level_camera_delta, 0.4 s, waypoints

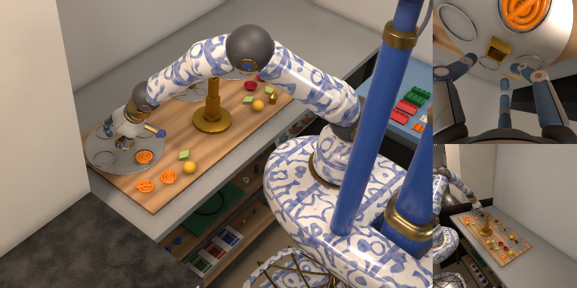R -233 1115 1140, -39 86 32, -65 -1 -76, 50, tips 0 -60 147, 17 10 149, -18 10 149. Base. Camera 1188, 3 71 71, 100 -4 0

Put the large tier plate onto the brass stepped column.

R500500500500500500484t500500500i490494497m511494497 B500500500
